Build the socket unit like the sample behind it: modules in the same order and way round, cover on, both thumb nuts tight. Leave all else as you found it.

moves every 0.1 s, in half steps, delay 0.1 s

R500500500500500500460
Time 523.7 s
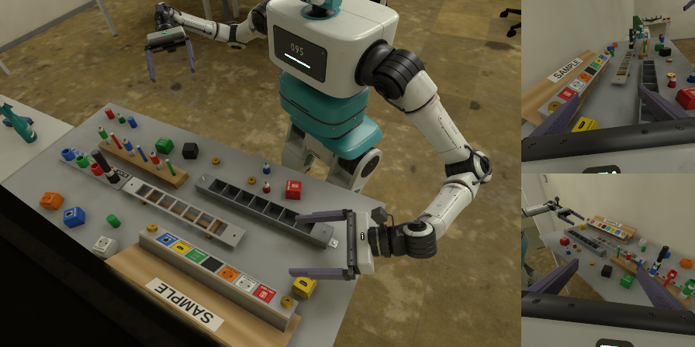C550 R414638480518539410402507483128e464649561 L507668334407532516517501599128e621659377

R495510490502502500460
R490524477502504502460
R481540459508510503500
R473558444518522505460
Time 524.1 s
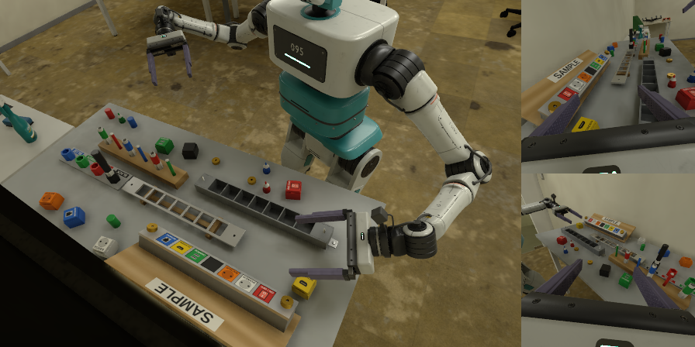C550 R412643475514542410401506487090e464649560 L507668334407532516517501599128e621659377

R469566436529530506468
R467570435533536505500
R467570435534538503500
R469568434534538501500
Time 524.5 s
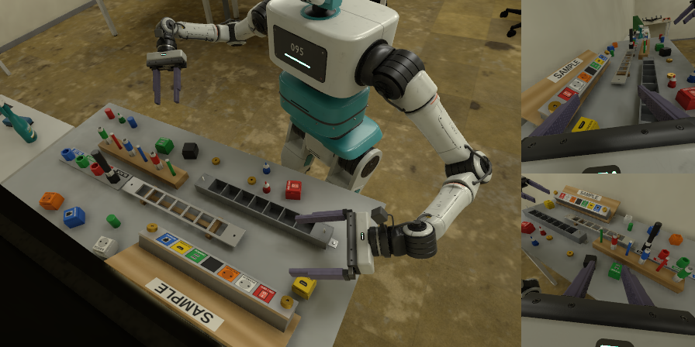C550 R406657462495559419401504509058e463646561 L507668334407532516517501599128e621659377

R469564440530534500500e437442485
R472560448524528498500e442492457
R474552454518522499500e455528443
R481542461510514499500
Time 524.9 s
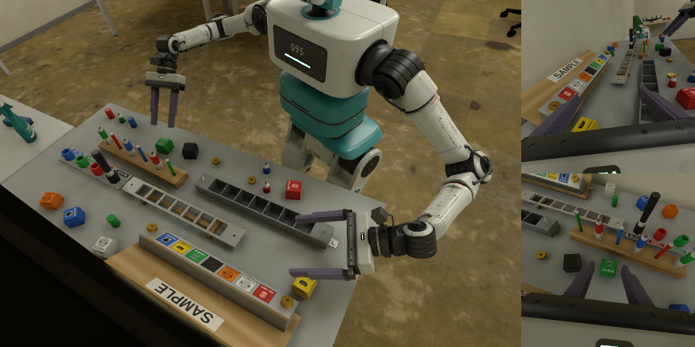C550 R399670450479574436405501532058e451637558 L507668334407532516517501599128e621659377

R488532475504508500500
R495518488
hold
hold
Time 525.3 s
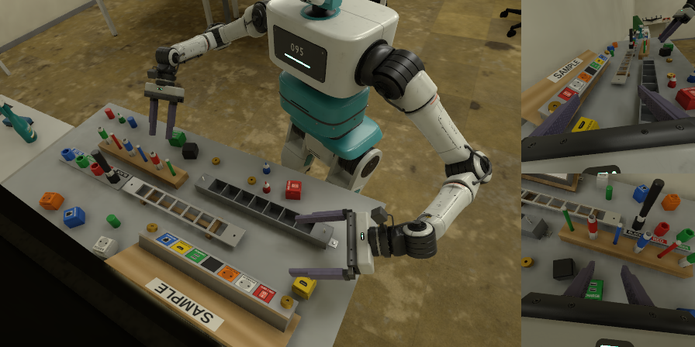C550 R397676445476576440407500537058e447643550 L507668334407532516517501599128e621659377

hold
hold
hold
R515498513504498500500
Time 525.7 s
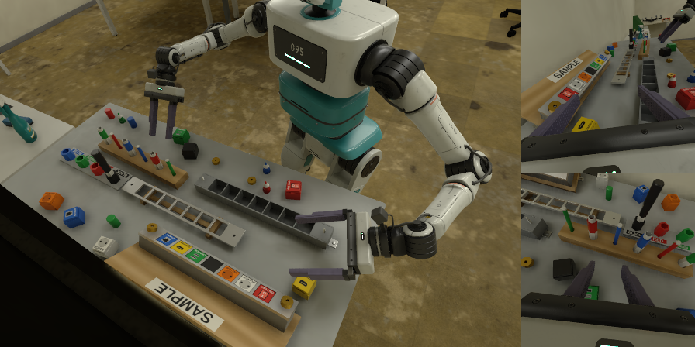C550 R397676445476576440407500537058e447643550 L507668334407532516517501599128e621659377

R530496526506496498500
R543494537514494495500
R547496540521490492500
R541502533518492495500
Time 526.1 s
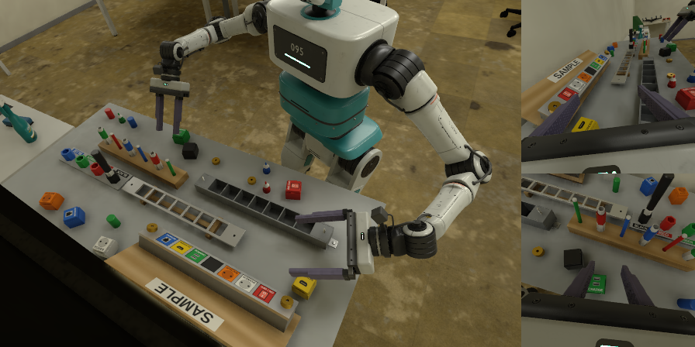C550 R404675451480581445406500533058e448638554 L507668334407532516517501599128e621659377

R530510522508496497500
R517508511502498498500
hold
hold
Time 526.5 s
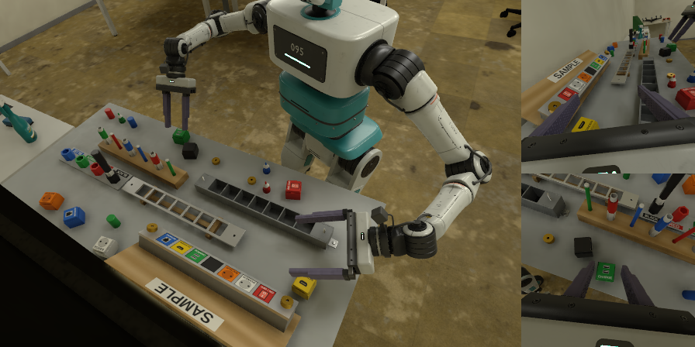C550 R410676455484585449405500530058e448633558 L507668334407532516517501599128e621659377

hold
R504500502
R506500505
hold
hold
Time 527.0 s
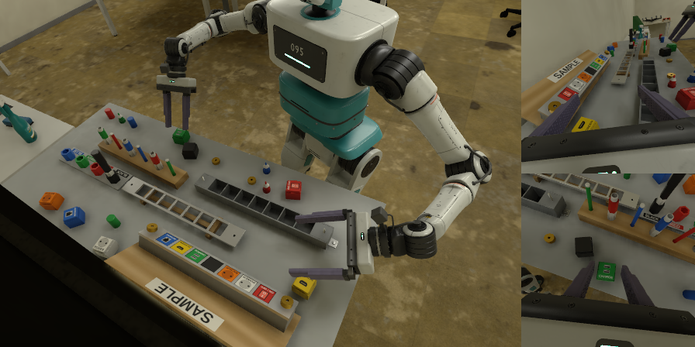C550 R410676455484585449405500530058e448633558 L507668334407532516517501599128e621659377

hold
R500514494
R499526490
R497526490
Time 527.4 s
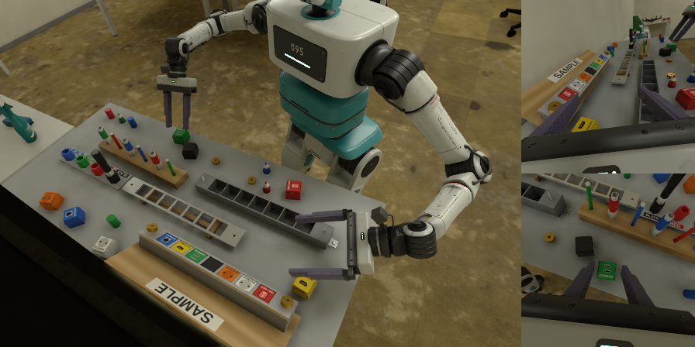C550 R410678455484585449405500530058e449634557 L507668334407532516517501599128e621659377

R498518494
R500510498
hold
hold
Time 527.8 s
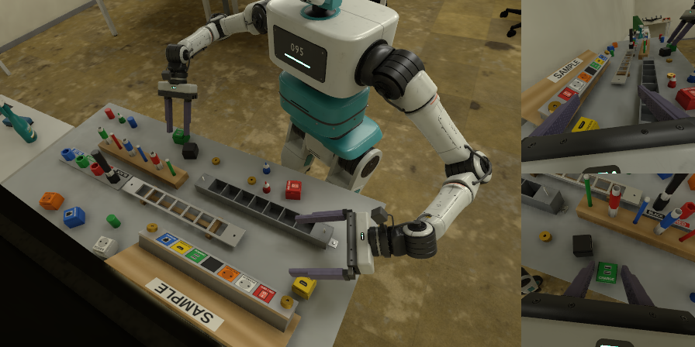C550 R410681454484585449405500530058e449636557 L507668334407532516517501599128e621659377

R500500500500500500472
hold
hold
hold
hold
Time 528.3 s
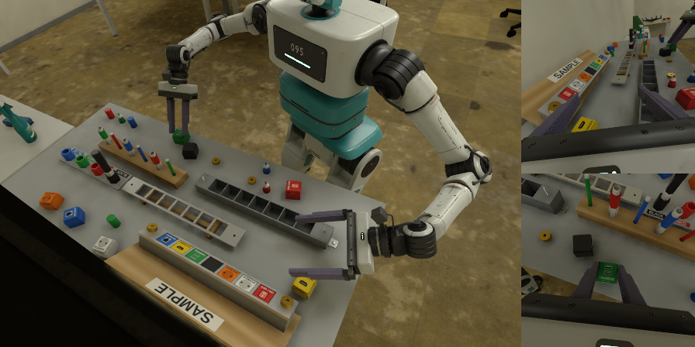C550 R410681454484585449405500530039e449636557 L507668334407532516517501599128e621659377

hold
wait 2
R500474500
R502448496
R516434479
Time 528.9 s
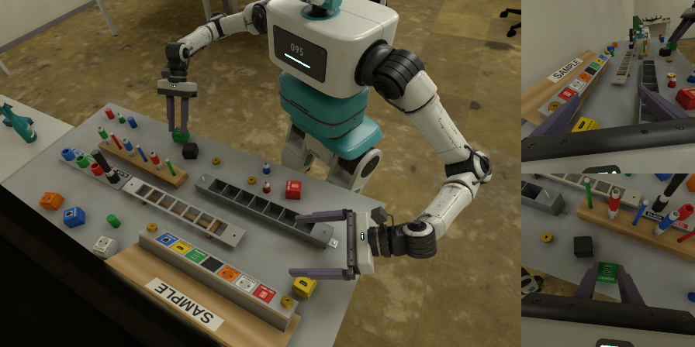C550 R410678454484585449405500530039e448635557 L507668334407532516517501599128e621659377

R533436459500502500500
R551458438500504500500
R566486420500506500500
R573498412500506500500
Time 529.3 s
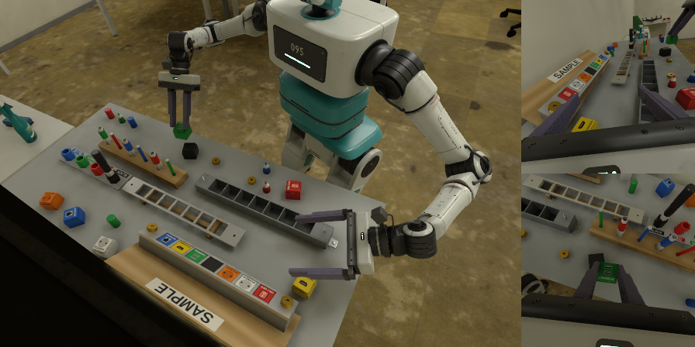C550 R421667441482585450406500533039e440641542 L507668334407532516517501599128e621659377

R573500412500506500500
R573500414500508500500
R573500414498508500500e495540370
R573500414498508500500e492514378
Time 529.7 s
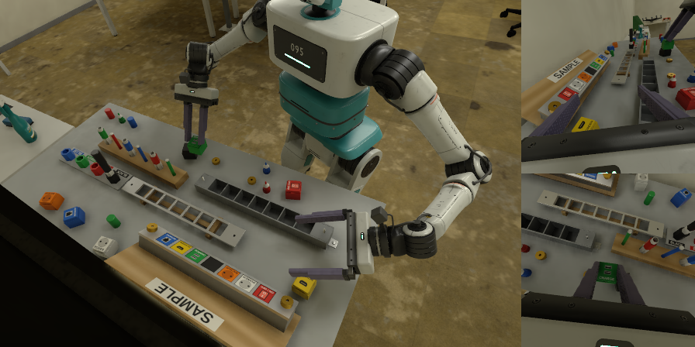C550 R437667421479585451408499539039e435651515 L507668334407532516517501599128e621659377

R571500414500508498500e479474389
R571500414500508498500e475448392
R573500414498506498500e481438393
R573500414498506500500e495440390
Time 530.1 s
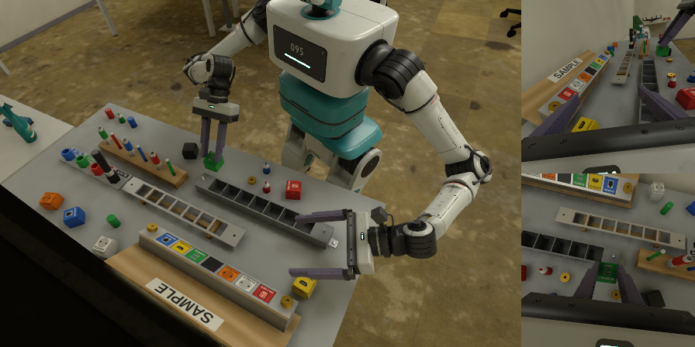C550 R452667402476585453410499545039e431642490 L507668334407532516517501599128e621659377

R571500416500506498500e513448389
R571502416500506498500e523448394
R568504420498504498500e536460403
R553510437498502498500
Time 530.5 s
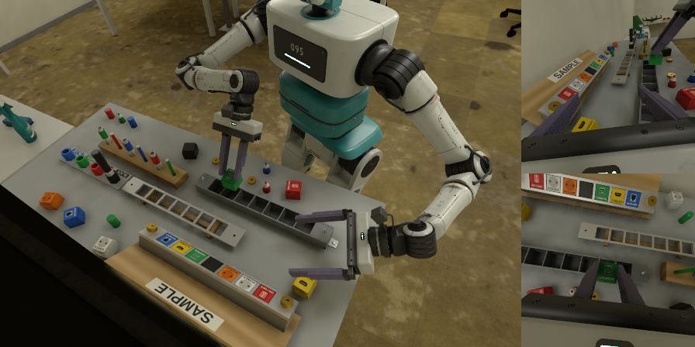C550 R466667386474585454413499548039e433633472 L507668334407532516517501599128e621659377

R535516461
R516516481
R503512494
R500506500500500500500
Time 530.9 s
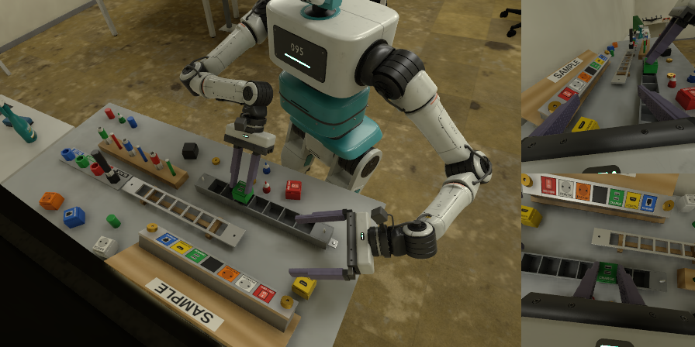C550 R472670378474585454413500549039e439632462 L507668334407532516517501599128e621659377

hold
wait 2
R500502500
R500506500498502500500
R500510500
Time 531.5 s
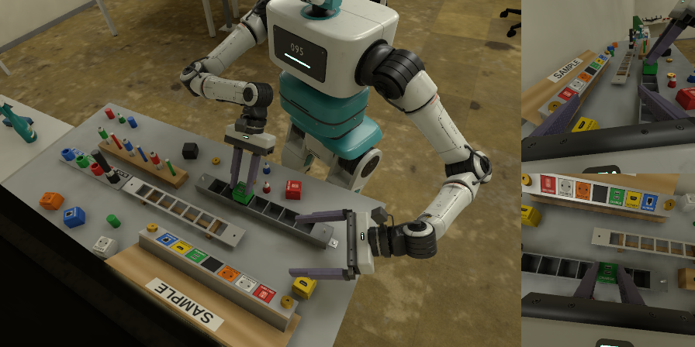C550 R472671378474585454413500549039e439633462 L507668334407532516517501599128e621659377

R498512500
R498516500
R498520500
R498522500
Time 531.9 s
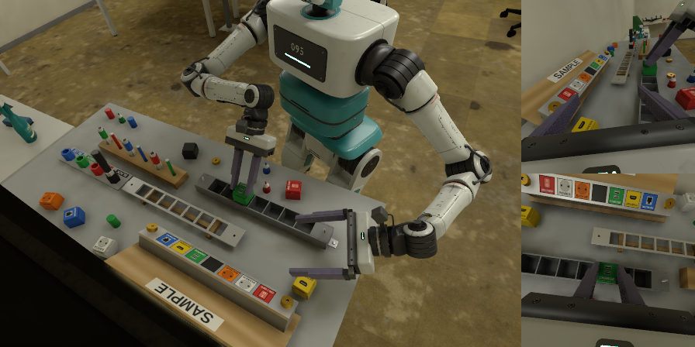C550 R472672378473584453413500550039e439633462 L507668334407532516517501599128e621659377

hold
hold
R498512502
R498502502
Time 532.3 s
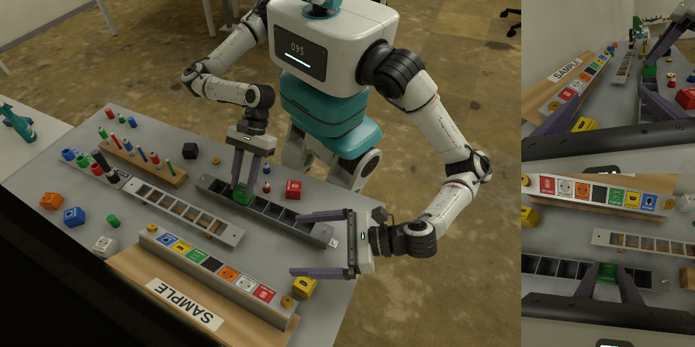C550 R472672378472583452413500550039e439634462 L507668334407532516517501599128e621659377

R498494502
R498486500
R500486498
hold
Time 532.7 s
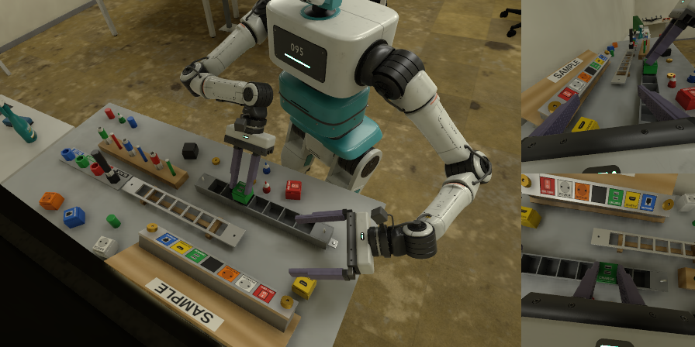C550 R472670378473584453413500550039e439632462 L507668334407532516517501599128e621659377

hold
hold
R500504500
R500510500
R500514500
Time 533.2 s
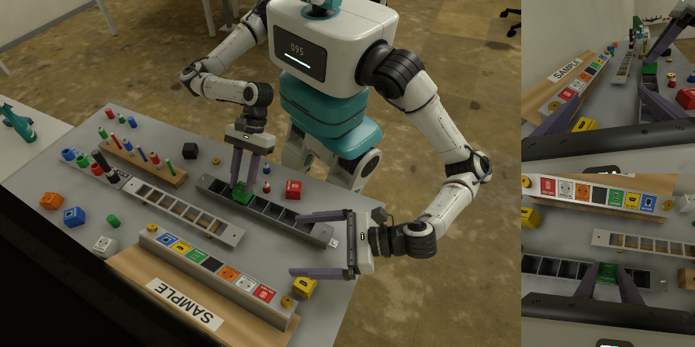C550 R472671378473584453413500550039e439633462 L507668334407532516517501599128e621659377

R500514500
R500514500
R500518500
R500520500
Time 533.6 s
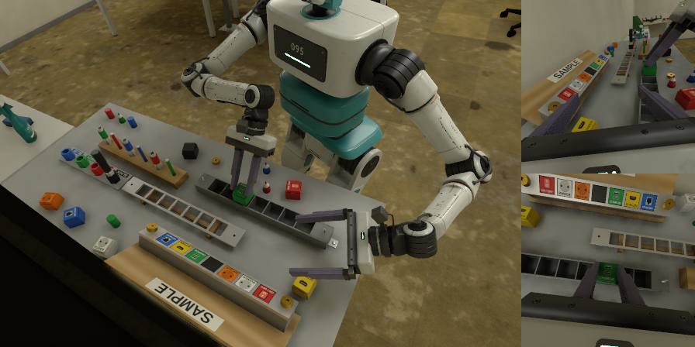C550 R472672378472584453413500550039e439633462 L507668334407532516517501599128e621659377

hold
hold
R500510500
R500500500
R500492500
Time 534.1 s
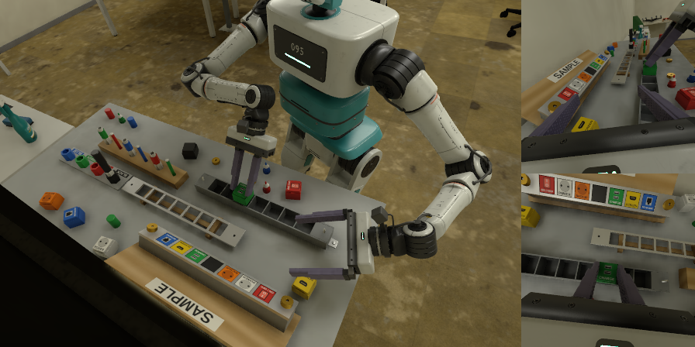C550 R472672378472584453413499550039e439633462 L507668334407532516517501599128e621659377

R500484500
R500486500
R500494500
hold
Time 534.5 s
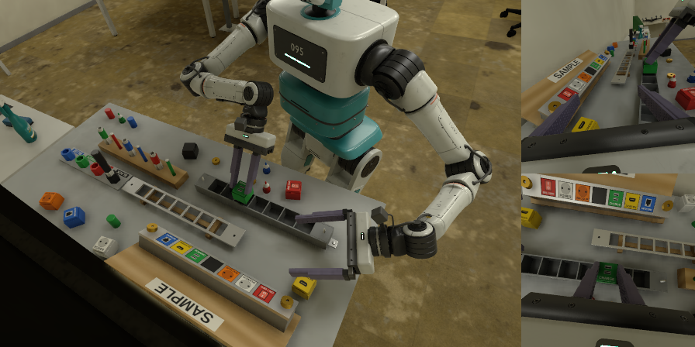C550 R472670378473584453413500550039e439632461 L507668334407532516517501599128e621659377

hold
R500506500498498500500
R500512500
R500514500
R500514500
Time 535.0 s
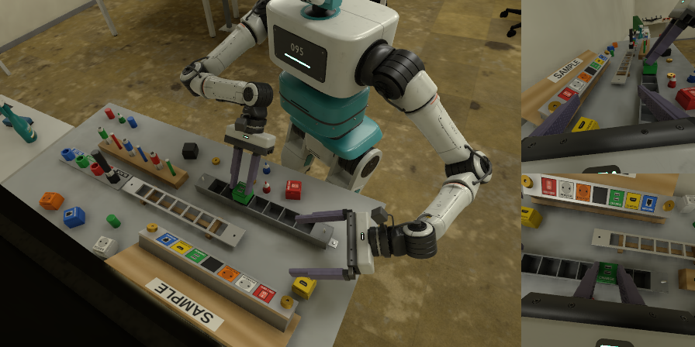C550 R472671378474584452413501549039e439633462 L507668334407532516517501599128e621659377

R500514500
R500518502
R500520502
hold
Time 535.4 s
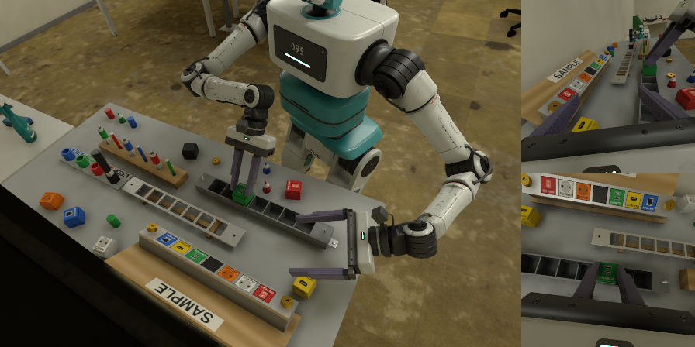C550 R472672378473583452413500549039e439634462 L507668334407532516517501599128e621659377

hold
R498510502
R498500502
R498492502
R500484500
